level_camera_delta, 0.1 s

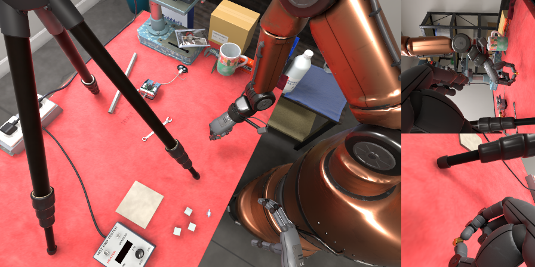R 103 659 283, 0 100 0, -93 0 -38, 2, tips 14 26 91, 16 43 92, 6 37 55, -9 36 49. L 173 510 6, -55 69 47, -24 41 -88, 81, tips 13 10 103, 18 -89 104, 3 -89 105, -11 -90 102. Camera 1466, 6 91 41, 100 -6 0

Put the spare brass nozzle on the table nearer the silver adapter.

R514501461500467500499t502512494i502489492m500500499r500500499 L500500500
